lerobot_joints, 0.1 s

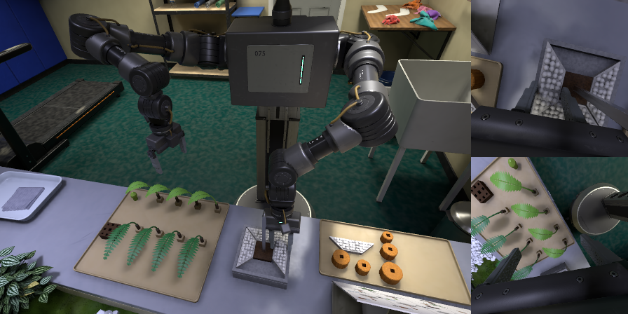R joints 123 50 -128 133 -68 7 -79, 397 -339 271, 0 0 -100, -92 40 0, 110. L joints 90 -2 -125 85 -57 -15 -7, 561 45 85, 31 5 -95, -7 -99 -7, 44. Torso joints 776. Base. Camera 993 24 845, -73 -17 -66, -17 98 -7
{"right_j1.pos": 123.5, "right_j2.pos": 50.4, "right_j3.pos": -128.3, "right_j4.pos": 133.2, "right_j5.pos": -67.9, "right_j6.pos": 7.3, "right_j7.pos": -79.4, "right_grip.pos": 100, "left_j1.pos": 89.9, "left_j2.pos": -2.1, "left_j3.pos": -125.3, "left_j4.pos": 84.7, "left_j5.pos": -56.9, "left_j6.pos": -15.1, "left_j7.pos": -6.8, "left_grip.pos": 40, "t1.pos": 776.0, "forward.pos": 0.0, "left.pos": 0.0, "turn_left.pos": 0.0}

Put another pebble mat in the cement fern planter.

{"right_j1.pos": 123.5, "right_j2.pos": 50.3, "right_j3.pos": -128.2, "right_j4.pos": 133.2, "right_j5.pos": -67.9, "right_j6.pos": 7.3, "right_j7.pos": -79.3, "right_grip.pos": 100, "left_j1.pos": 89.1, "left_j2.pos": -2.8, "left_j3.pos": -125.7, "left_j4.pos": 83.3, "left_j5.pos": -57.1, "left_j6.pos": -15.0, "left_j7.pos": -7.2, "left_grip.pos": 31, "t1.pos": 776.0, "forward.pos": 0.2, "left.pos": 0.0, "turn_left.pos": 0.0}
